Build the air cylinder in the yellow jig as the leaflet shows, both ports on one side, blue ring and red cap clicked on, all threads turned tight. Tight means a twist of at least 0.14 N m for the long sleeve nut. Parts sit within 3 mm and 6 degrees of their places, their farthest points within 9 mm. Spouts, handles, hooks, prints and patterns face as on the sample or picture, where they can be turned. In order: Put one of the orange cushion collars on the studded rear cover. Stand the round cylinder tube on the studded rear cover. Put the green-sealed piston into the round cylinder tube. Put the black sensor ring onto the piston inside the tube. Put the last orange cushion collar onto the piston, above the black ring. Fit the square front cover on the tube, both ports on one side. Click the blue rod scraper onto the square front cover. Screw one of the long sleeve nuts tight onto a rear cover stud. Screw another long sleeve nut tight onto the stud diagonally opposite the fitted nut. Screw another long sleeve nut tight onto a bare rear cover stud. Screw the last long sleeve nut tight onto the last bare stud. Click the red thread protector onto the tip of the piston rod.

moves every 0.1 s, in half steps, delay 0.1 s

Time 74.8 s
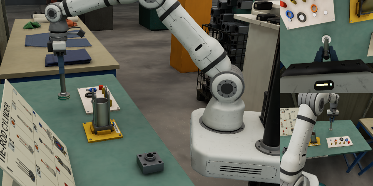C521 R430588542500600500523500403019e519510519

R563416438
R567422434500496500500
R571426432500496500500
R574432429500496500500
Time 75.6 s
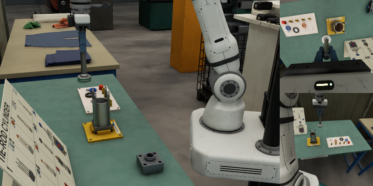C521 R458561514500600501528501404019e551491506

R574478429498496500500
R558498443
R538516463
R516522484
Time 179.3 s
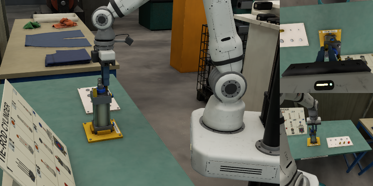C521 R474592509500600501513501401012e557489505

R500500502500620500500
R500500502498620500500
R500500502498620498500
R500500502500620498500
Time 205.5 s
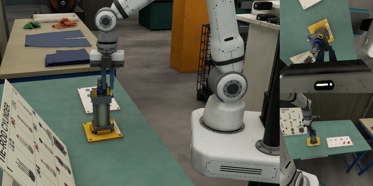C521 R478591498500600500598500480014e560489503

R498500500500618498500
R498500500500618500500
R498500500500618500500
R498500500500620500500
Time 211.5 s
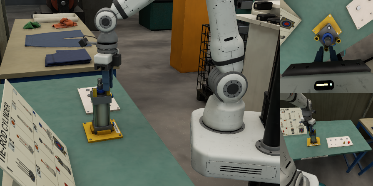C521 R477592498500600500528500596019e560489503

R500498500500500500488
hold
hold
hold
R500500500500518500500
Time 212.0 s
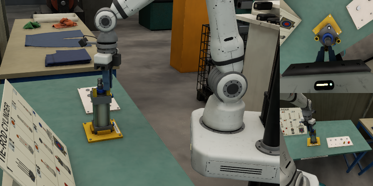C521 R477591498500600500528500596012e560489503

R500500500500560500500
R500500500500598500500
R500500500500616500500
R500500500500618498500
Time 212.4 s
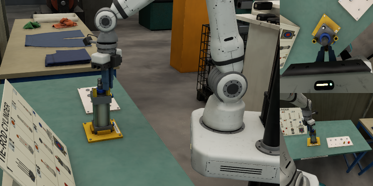C521 R477591498500600500567500574012e560489503

R500500498500618498500
R500500498500618498500
R500500498500620500500
R500500498500620500500
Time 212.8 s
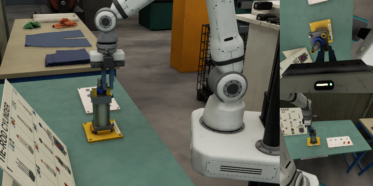C521 R478591498500600500600500501012e560489503

R498500498498618500500
R498500498498618500500
R498500498498620500500
R498500500500620498500
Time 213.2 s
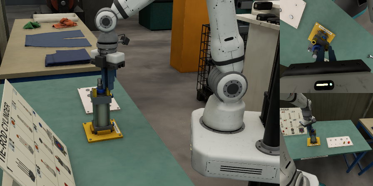C521 R478591498500600500561500421012e560489503

R498500500500618498500
R498500500500618500500
R498500500500620500500
R496500500500620500500
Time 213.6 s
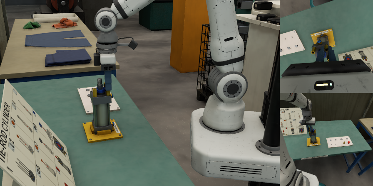C521 R478591498500600500483500401012e560489503

R496500500500620500500
R496500502500618500500
R498500502500618500500
R498500502500618500500
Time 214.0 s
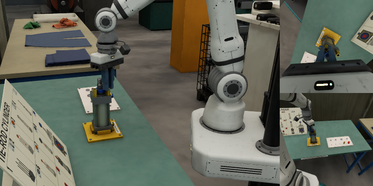C521 R478591498500600500422500437012e560489503

R498500502500620500500
R498500502500620500500
R498500502500620500500
R498502502500618500500
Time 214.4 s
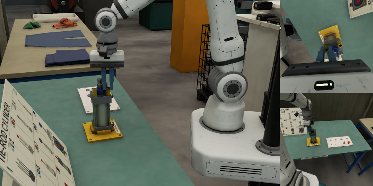C521 R477592498500600500401500514012e560489503

R500502502500618500500
R500500502500618498500
R500500502500620498500
R500500502500602498500
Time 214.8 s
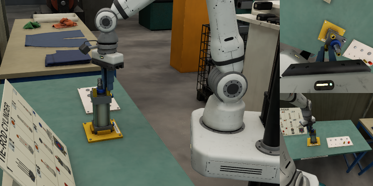C521 R477592498500600500443500582012e560489503

R500500502500560500500
hold
hold
R500500500500500500500
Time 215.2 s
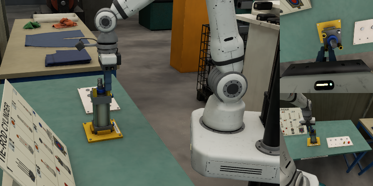C521 R477592498500600500477500597012e560489503

hold
R500500500500500500510
R500500500500500500507
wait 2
R500500500500496500500
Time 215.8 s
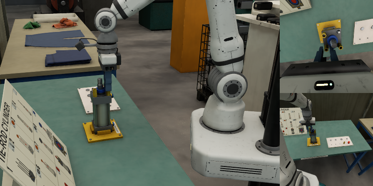C521 R477592498500600500477500597019e560489503

R500488500500464500500
R500476500500424500500
R500476500500396502500
R502488500500388502500
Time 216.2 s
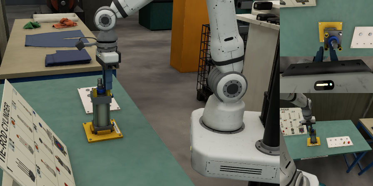C521 R477589498500600500446500584019e561488503

R500498500500386500500
R500502500500386500500
R500502500500386500500
R500500502500386502500
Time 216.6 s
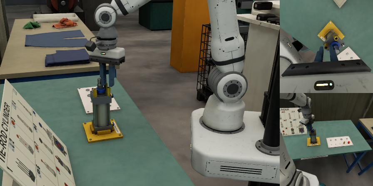C521 R477588498500600500402500521019e561488503

R500498500500386502500
R500500500500388502500
R500500500500388500500
R500500500500386500500
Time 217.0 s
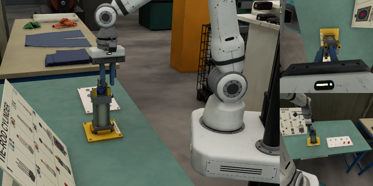C521 R477588498499600500416499446019e561488503

R500500500500386500500
R500500500500386502500
R500510500500388502500
R500522502502390502500
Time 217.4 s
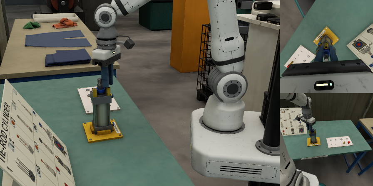C521 R477588498500600499479499402019e561488503

R500524500502422500500
R500512500500464500500
R500500500500492500500
hold
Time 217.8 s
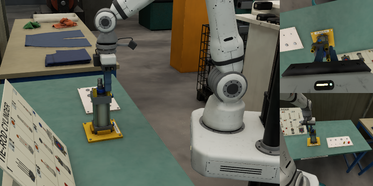C521 R477592498500600500523500403019e559489503

hold
R500500500500500500487
R500500500
hold
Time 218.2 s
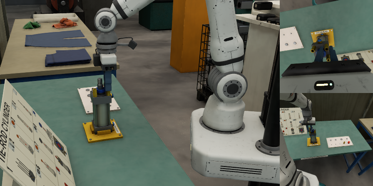C521 R477592498500600500524500403013e560489503

hold
R498500500500518500500
R498500500500558500500
R498500500500594500500
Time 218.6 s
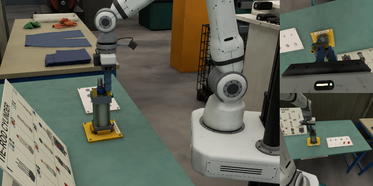C521 R477592498500600500499500400012e559489503

R500500500500610500500
R500500500500614500500
R500500500498614500500
R500500500498614498500
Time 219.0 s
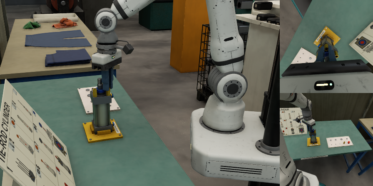C521 R477592498500600500429500430012e560489503

R498500498498614498500
R498500498500616500500
R498500498500616500500
R498500500500614500500
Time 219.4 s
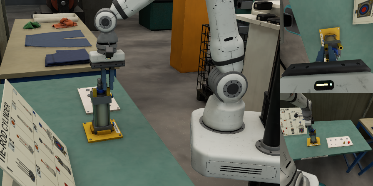C521 R477592498500600501400500491012e559489503

R498500500498616500500
R498500500500606500500
R498500500500578500500
R496500500500552502500
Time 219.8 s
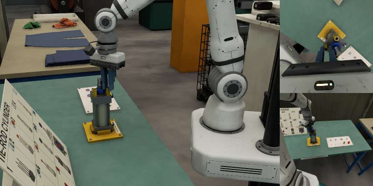C521 R478592498501600500417501556014e559489503

R496500500500540502500
R496500500500538500500
R498500502500538500500
R498500502500532500500
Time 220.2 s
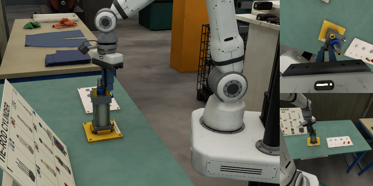C521 R477592498500600500436500577012e559489503

R498500502500518500500
hold
hold
R498500500500502502510
R498500500500500502504
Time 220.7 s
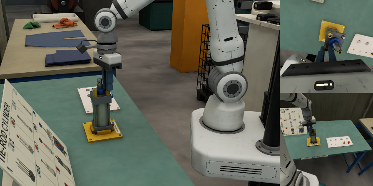C521 R477592498501600500442501582012e559489503

hold
hold
R498500502
hold
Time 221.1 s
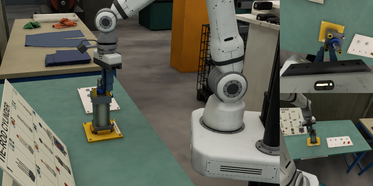C521 R477592498500600500442500582016e560489503

hold
R500478502
R500456502
R500444502500498500500
R501452506500490500500
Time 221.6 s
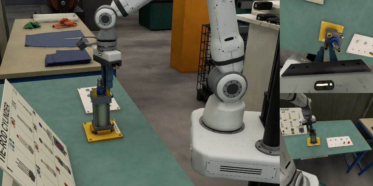C521 R477586498500600500442500582016e563488503

R495468527500474500500
R490486553500456500500
R485506580502434500500
R483520597502420500500
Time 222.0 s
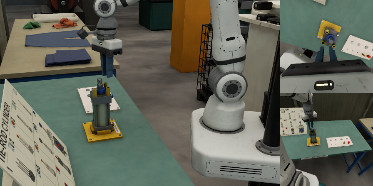C521 R476581508500600500422500562016e562488505

R482528607500412502500
R480532609500408502500
R480534607502406502500
R482538605502408502500
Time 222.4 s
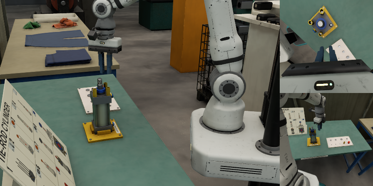C521 R473587526500600499401500513016e555490510

R482542605502408500500
R482542605502408500500
R481544603502408502500
R481546601502408502500
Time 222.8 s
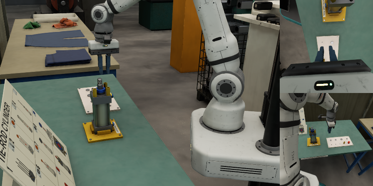C521 R469595547500600499413500451016e545494519

R483550601502408502500
R483552599502406500500
R483556599502408500500
R483558595502408502500
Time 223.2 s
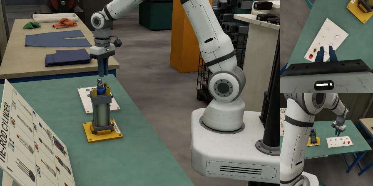C521 R466605568500600499459500409016e536501530

R484564588502410502500
R487566578502414502500
R492560555502432500500
R495548531500452500500
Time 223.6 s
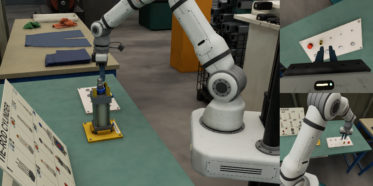C521 R463618585500600500518500402016e528510541

R497526510500474500500
hold
R500500500502498502500
hold
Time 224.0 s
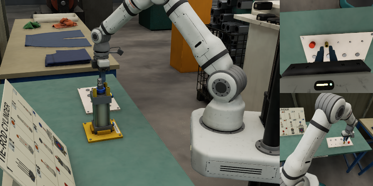C521 R462623587500600499534499406016e526512542

hold
hold
R500500500500500500507
hold
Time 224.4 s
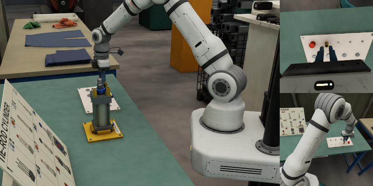C521 R463623587500600500534500406019e526512542

hold
hold
R502504500500502500500
R504514500500506500500
R506522501500508500500
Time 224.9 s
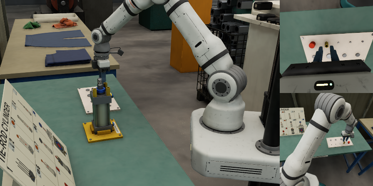C521 R463624587500600500533500405023e526512543

R504526502
R502520502
R502512500
hold
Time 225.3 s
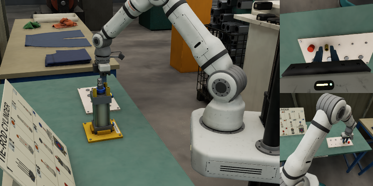C521 R463628587500600500530500405023e525514544

hold
hold
R500498500500500500483
hold
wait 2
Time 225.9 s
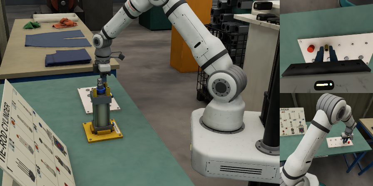C521 R464628587500600500530500405013e525514544

R500498498
R500486496500496500500
R499472490500490500500
R501460472500470500500
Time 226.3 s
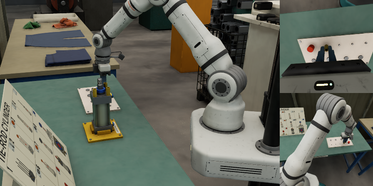C521 R463626586500600500533500406012e526512543

R502454447500446500500
R499450424500424500500
R500446409500414500500
R501444403500408500500
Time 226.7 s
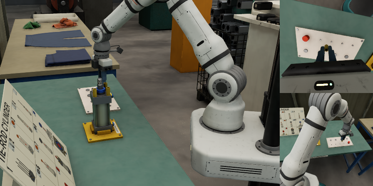C521 R463617575500600500567500425012e530505533

R501444401500406500500
R501446399500406500500
R501450399500408500500
R501450399500408500500
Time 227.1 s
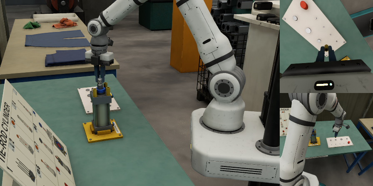C521 R463607555500600501598500481012e537498522

R501450399498406500500
R501450399498406498500
R501452399500406500500
R500454397500406500500
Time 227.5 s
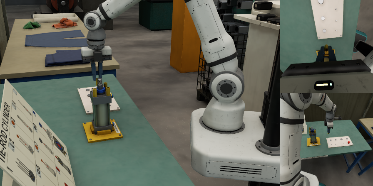C521 R463597535500600500590500544012e544494513

R500454397500408500500
R501458401498410500500
R502464407498416500500
R502478425498434500500
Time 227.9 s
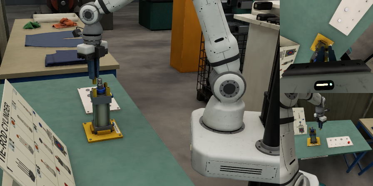C521 R463588515500600501546500589012e549492506

R500490448500456500500
R499498476500478500500
R499500492
R500500500498498500500
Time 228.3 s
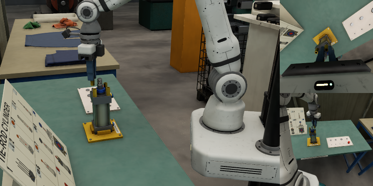C521 R463586506500600501520499598012e549492504

hold
hold
hold
R500504502
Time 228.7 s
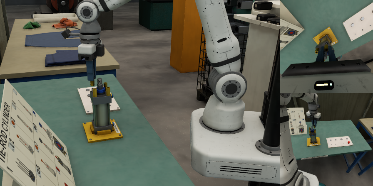C521 R463586506500600500519500598012e549492505

R500510502
R500516502
R500520500
R500520500
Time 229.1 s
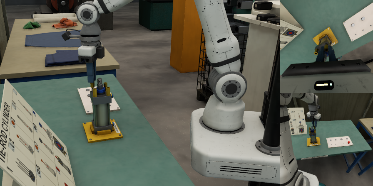C521 R463589506500600500519500598012e548492505

R500518500
R500512500
hold
hold
